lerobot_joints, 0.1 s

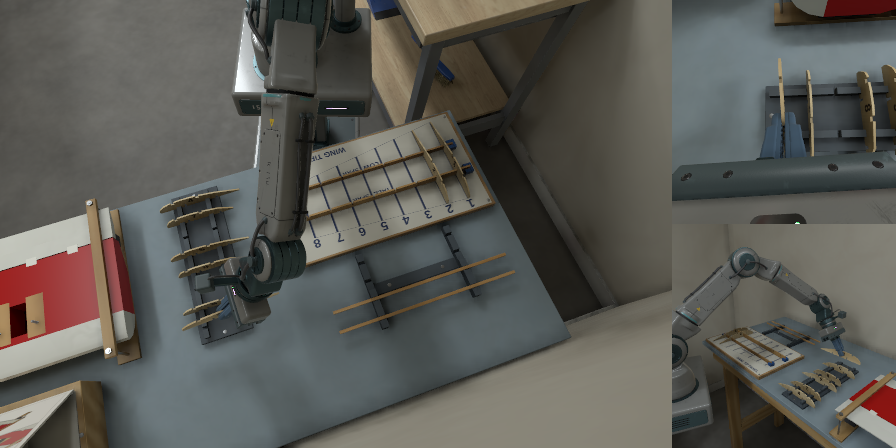R joints -18 46 -20 82 -28 45 -89, 706 -66 74, 23 -54 -81, -92 -39 0, 2. Torso joints 487. Base. Camera 838 153 853, -37 -2 -93, -2 100 -1
{"j1.pos": -18.0, "j2.pos": 46.0, "j3.pos": -20.2, "j4.pos": 82.0, "j5.pos": -28.2, "j6.pos": 45.5, "j7.pos": -89.2, "grip.pos": 2, "t1.pos": 487.2, "forward.pos": 0.0, "left.pos": 0.0, "turn_left.pos": 0.0}

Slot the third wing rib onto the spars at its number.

{"j1.pos": -22.6, "j2.pos": 39.6, "j3.pos": -20.5, "j4.pos": 92.3, "j5.pos": -32.4, "j6.pos": 39.6, "j7.pos": -89.3, "grip.pos": 0, "t1.pos": 487.2, "forward.pos": 0.0, "left.pos": 0.0, "turn_left.pos": 0.0}
